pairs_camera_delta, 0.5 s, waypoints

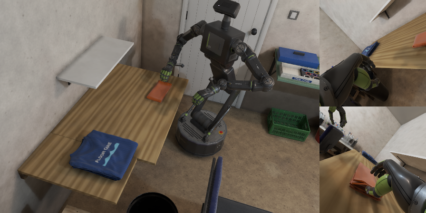R 50 -218 2218, -28 96 2, -22 -4 -98, 42, tips 15 18 124, 21 75 125, 4 75 125, -12 76 121, -27 78 109. L 262 -30 1894, -47 77 43, 79 15 59, 36, tips 15 -21 124, 21 -72 125, 4 -72 125, -12 -73 122, -28 -75 109. Base. Camera 1327, 7 -76 -65

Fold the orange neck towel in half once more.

R: position x=+8 y=-21 z=+7 rotation rx=+0.7 ry=+0.2 rz=-0.1 grip=-1 thumb thumb_x=+0 thumb_y=+0 thumb_z=+0 index index_x=+0 index_y=+1 index_z=+0 middle middle_x=+0 middle_y=+1 middle_z=+0 ring ring_x=+0 ring_y=+0 ring_z=+0 little little_x=+0 little_y=+0 little_z=+0 | L: position x=+0 y=+1 z=+0 rotation rx=-0.3 ry=-0.5 rz=-0.1 grip=-1 thumb thumb_x=+0 thumb_y=+1 thumb_z=+0 index index_x=+0 index_y=-1 index_z=+0 middle middle_x=+0 middle_y=+0 middle_z=+0 little little_x=+0 little_y=+0 little_z=+0 | base forward=+0 left=+0 turn_left=+0.0
